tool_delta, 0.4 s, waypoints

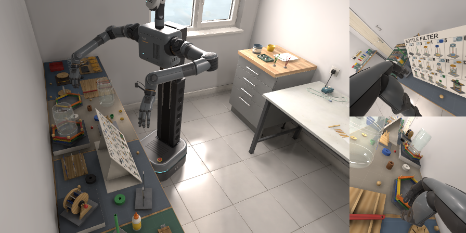R -716 1048 1725, -1 100 -2, -3 -2 -100, 18, tips 17 29 123, 25 64 125, 6 64 124, -13 40 67. L -121 872 1113, 1 100 0, 16 0 99, 96, tips 17 13 122, 29 -106 123, 6 -107 125, -18 -107 121. Base. Camera 1143, 3 61 80, 100 -6 0

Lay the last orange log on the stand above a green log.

R575369497492502471501t500500500i500500500m500500500r500500500 L500500499500500500500 B500500500
